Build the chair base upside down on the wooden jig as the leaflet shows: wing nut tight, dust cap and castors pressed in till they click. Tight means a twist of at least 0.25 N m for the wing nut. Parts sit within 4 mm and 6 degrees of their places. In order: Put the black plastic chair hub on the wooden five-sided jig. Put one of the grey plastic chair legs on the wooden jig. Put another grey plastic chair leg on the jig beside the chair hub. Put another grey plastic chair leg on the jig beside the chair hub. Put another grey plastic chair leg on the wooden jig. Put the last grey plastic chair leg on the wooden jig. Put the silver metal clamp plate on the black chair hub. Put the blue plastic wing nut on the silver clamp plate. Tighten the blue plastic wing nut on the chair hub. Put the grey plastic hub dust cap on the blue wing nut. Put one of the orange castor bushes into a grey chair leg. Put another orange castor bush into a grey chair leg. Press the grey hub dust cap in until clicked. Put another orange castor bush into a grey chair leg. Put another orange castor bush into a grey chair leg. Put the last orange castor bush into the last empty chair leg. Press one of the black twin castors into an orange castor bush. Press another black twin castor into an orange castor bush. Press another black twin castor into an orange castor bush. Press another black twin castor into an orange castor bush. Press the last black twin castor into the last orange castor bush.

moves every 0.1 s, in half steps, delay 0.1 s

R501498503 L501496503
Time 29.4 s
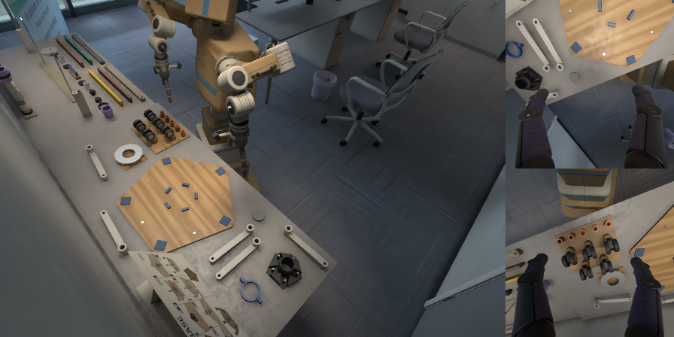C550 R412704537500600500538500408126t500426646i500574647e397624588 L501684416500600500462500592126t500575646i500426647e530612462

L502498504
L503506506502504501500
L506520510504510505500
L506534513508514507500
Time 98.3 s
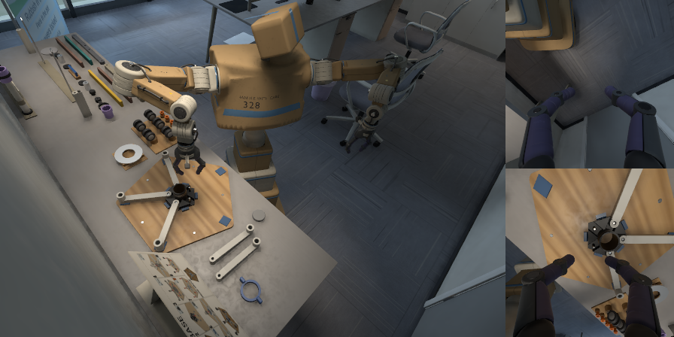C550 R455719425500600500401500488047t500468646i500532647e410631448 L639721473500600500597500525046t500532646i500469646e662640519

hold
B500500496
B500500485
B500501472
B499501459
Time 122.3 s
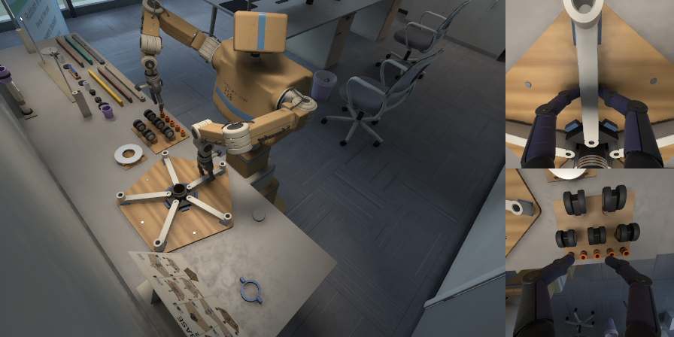C550 R401719527500600500441500581047t500468646i500532647e400631578 L467758449501600503570502429021t500519646i500481646e502660417

Lt500514500i500487500
Lt500510500i500490500
R503496499 Lt500504500i500495500
R494496487 L503480499i500499500
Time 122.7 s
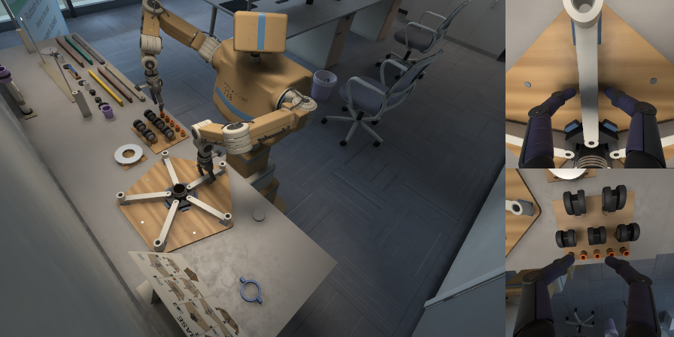C550 R401719527500600500441500581047t500468646i500532647e400631578 L467758449501600503570502429046t500532645i500469646e502660417

R482498471500498500500 L504456500
R465500449500494500500 L510426494
R451500429499492502500 L517400487e523430481
R441504414499492502500 L532388473500502500500e540418472
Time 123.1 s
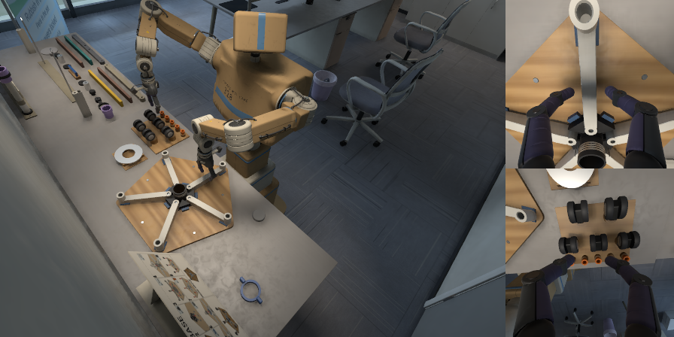C550 R396720521500600500439500579047t500468646i500532647e398630571 L468750448500600503570502429047t500532646i500468646e503654415

R434508408499492502500 L550392458e557422462
R432516406499492502500e499528395 L566406444499502497500e574430453
R434524408497492501500 L579422433499504497500e591430456
R440540416496492502500 L589440425498504499500e603444456
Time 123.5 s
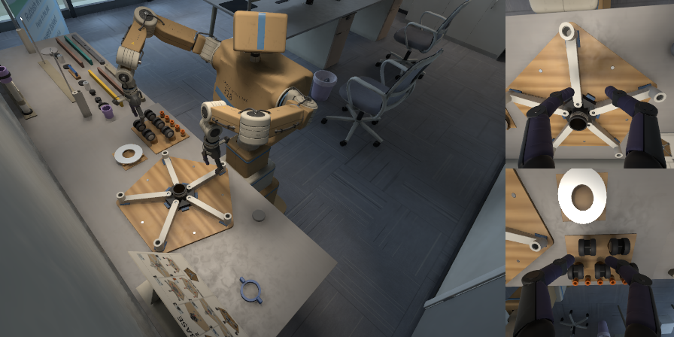C550 R381722501501600501434500576047t500468646i500532647e398632549 L477727439500600502569502428047t500532646i500468646e516636406

R444552423498492503500e520570387 L597452418498504499500e614466453
R458560441498494503500 L601468416499504497500e618484458
R474564461498496503500 L602480414499504497500e621484472
R486550480 L600488417499504497500e618494481
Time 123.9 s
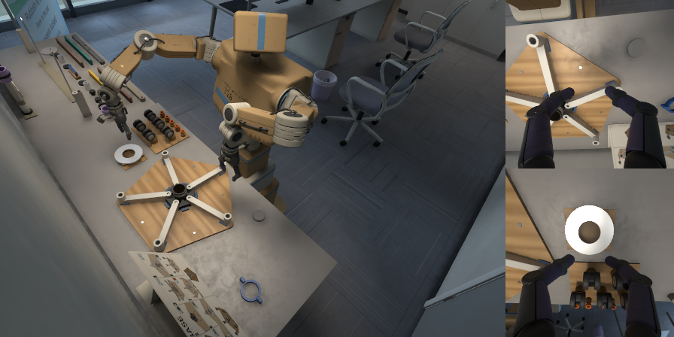C550 R369734485502600501431501572047t500468646i500532647e401645526 L497717421499600501567502426047t500532646i500468646e542628396

R494538494 L598494416498504499500e616514485
R499522502 L588500426
L576506438497502498500
L551514456498502496500
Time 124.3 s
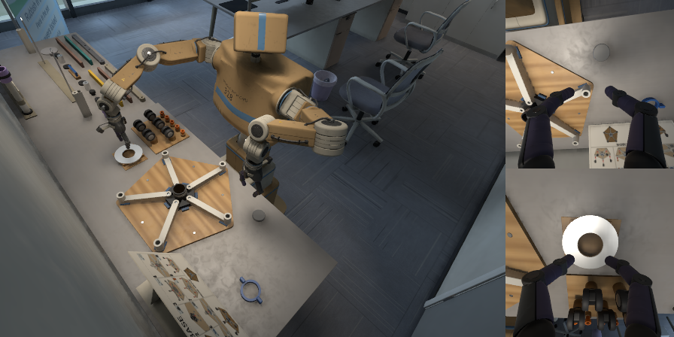C550 R367743482500600500430500571047t500468646i500532647e403653521 L517716404499600501565502424047t500532646i500468646e569630393

L532518473
L517512487
hold
hold
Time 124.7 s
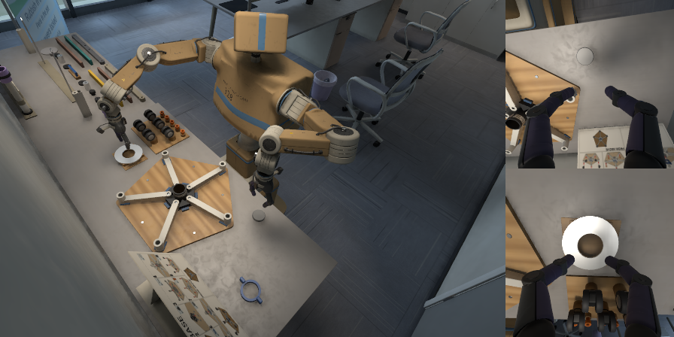C550 R367743482500600500430500571047t500468646i500532647e403653521 L525719396500600501564501423047t500532646i500468646e576635392

hold
hold
hold
hold
R503498506 L497496505
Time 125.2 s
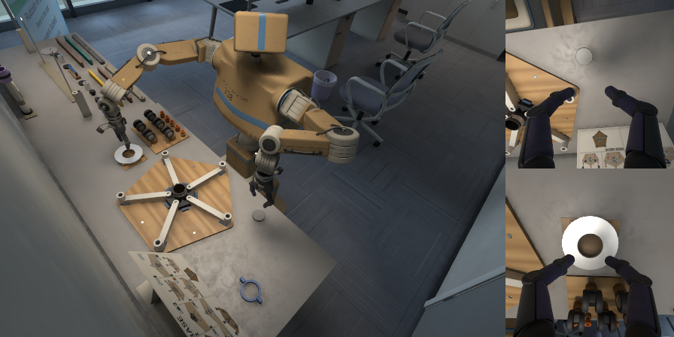C550 R367743482500600500430500571047t500468646i500532647e403653521 L525719396500600500564500423047t500532646i500468646e576635392

hold
hold
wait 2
Rt500492502i500507501
Rt500470501i500529500
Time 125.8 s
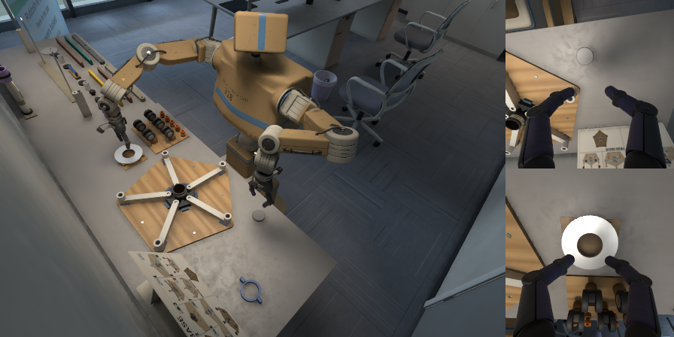C550 R367743482500600500430500571047t500468646i500532647e403653522 L525719396500600500564500423047t500532646i500468646e576634392

Rt500448492i500554492
Rt500442480i500559483
Ri500546480
Rt500479486
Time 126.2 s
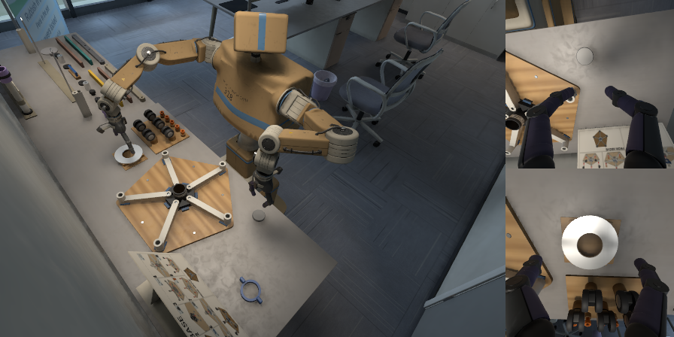C550 R367743482500600500430500571126t500412636i500586639e403653522 L525719396500600500564500423047t500532646i500468646e576634392

hold
Rt500492493
Rt500497497i500501499
Rt500501500i500499501
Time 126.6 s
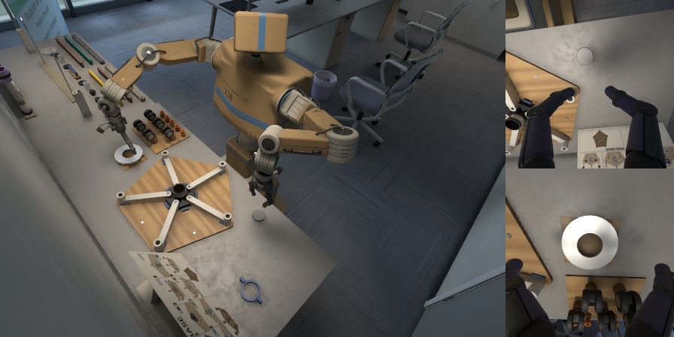C550 R367743482500600500430500571126t500399627i500601629e403653522 L525719396500600500564500423047t500532646i500468646e576634392

R503506506t500512510i500487509
R503518506
R503532506t500512510i500488507
R504544505t500512509i500492505
R502550504t500510507i500492505
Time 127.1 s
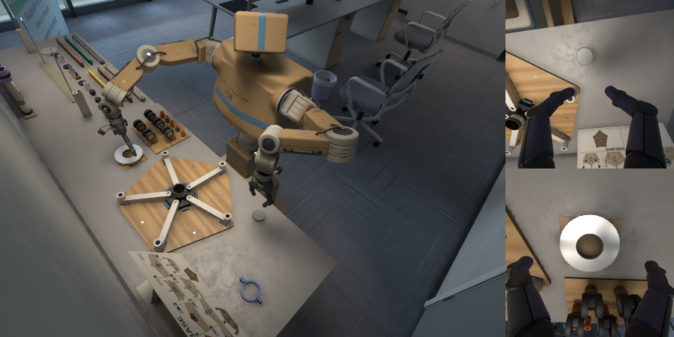C550 R367747483500600500430500571126t500410636i500590637e403656522 L525719396500600500564500423047t500532646i500468646e576634392

R502552504t500505503
R502544504t500503502i500494504
R502534504t500503501i500493503
R502522504t500515506i500476508
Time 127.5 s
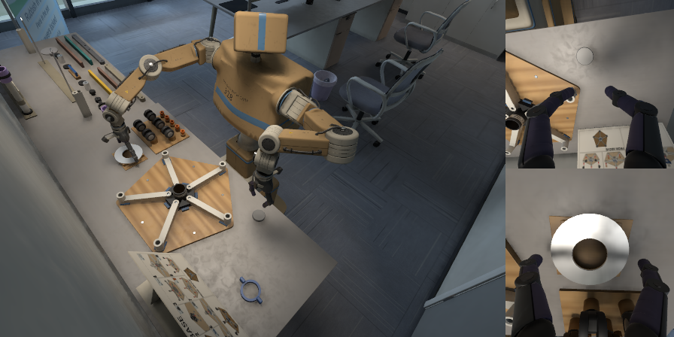C550 R367758483500600500430500571126t500419642i500582642e404664519 L525719396500600500564500423047t500532646i500468646e576634392

Rt500504501i500490504
Rt500513504i500479506
Rt500493497i500509497
Rt500492497i500511496
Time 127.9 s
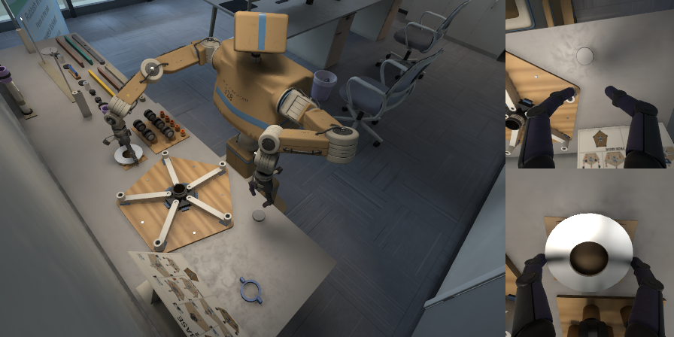C550 R367761483500600500430500571126t500426645i500572646e405667519 L525719396500600500564500423047t500532646i500468646e576634392

Rt500498500i500496501
Rt500508504i500482504
Rt500514506i500475506
Rt500507501i500503500
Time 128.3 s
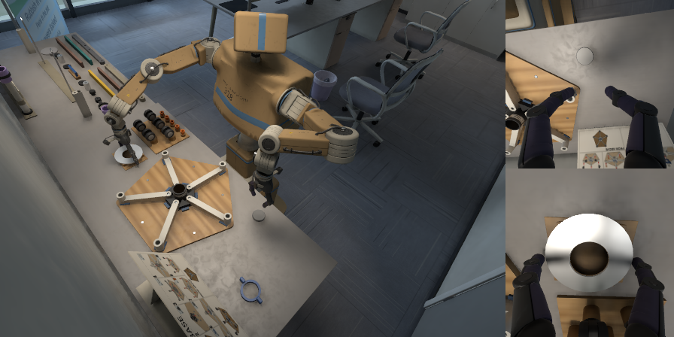C550 R367761483500600500430500571126t500421644i500574646e405667519 L525719396500600500564500423047t500532646i500468646e576634392

Rt500506502i500497501
Rt500509503i500489503
Rt500508503i500479504
Rt500509503i500481504
